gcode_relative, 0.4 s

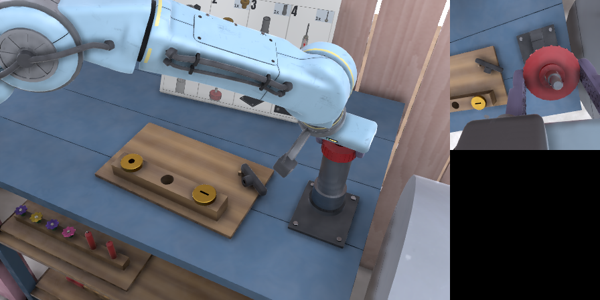R 779 -201 1008, 42 25 -87, 51 -86 0, 56. Camera 384 -581 1483, 34 63 -69, 87 -48 -1

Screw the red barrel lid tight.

G91 G1 X16.6 Y4.6 Z-0.3 A0.1 B-0.3 C-34.7 S47.2
